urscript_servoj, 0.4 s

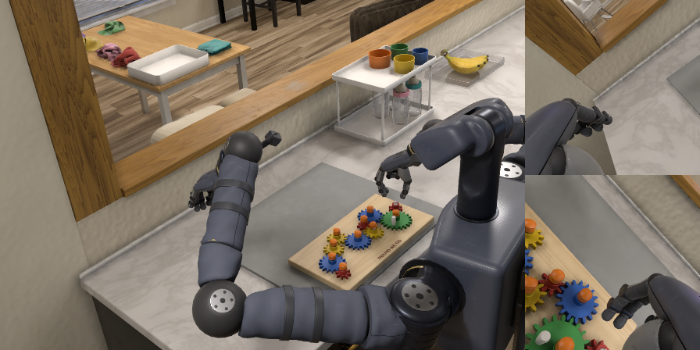R joints 95 101 -94 134 -108 59 -148, 399 -369 104, 0 0 -100, 99 12 0, 34, tips 15 22 125, 24 71 126, 6 72 125, -10 41 64, -22 38 59. L joints 104 42 -68 103 77 -95 51, 540 159 320, 0 0 -100, -99 13 0, 96, tips 15 12 123, 21 -106 124, 4 -106 125, -13 -107 122, -28 -104 102. Torso joints 717. Base. Camera -274 998 1109, 55 -66 -52, -80 -59 -10
servoj([1.6626, 1.7565, -1.6446, 2.3457, -1.8916, 1.0253, -2.5878]) # right
rq_move(164) # right
set_thumb([0.015, 0.022, 0.125]) # right
set_index([0.024, 0.071, 0.126]) # right
set_middle([0.006, 0.072, 0.125]) # right
set_ring([-0.010, 0.041, 0.064]) # right
set_little([-0.022, 0.038, 0.059]) # right
servoj([1.8144, 0.7393, -1.1871, 1.8043, 1.3518, -1.6663, 0.8860]) # left
rq_move(0) # left
set_thumb([0.015, 0.012, 0.123]) # left
set_index([0.021, -0.106, 0.124]) # left
set_middle([0.004, -0.106, 0.125]) # left
set_ring([-0.013, -0.107, 0.122]) # left
set_little([-0.028, -0.104, 0.102]) # left
set_torso([0.717])
set_base([0.000, 0.000, 0.0000])

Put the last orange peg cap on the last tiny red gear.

servoj([1.6435, 1.6796, -1.6257, 2.2431, -2.0364, 1.1267, -2.2969]) # right
rq_move(165) # right
set_ring([-0.010, 0.041, 0.065]) # right
set_little([-0.022, 0.039, 0.060]) # right
set_base([0.000, 0.000, -0.0003])
